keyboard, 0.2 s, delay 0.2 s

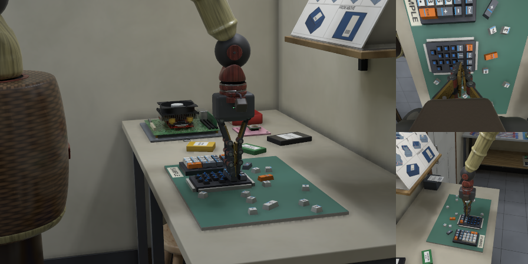R 73 426 1462, -1 100 0, 98 1 21, 1. Base. Camera 483, -1 23 97, 100 3 0

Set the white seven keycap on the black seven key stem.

> d21 w37 e18 z23
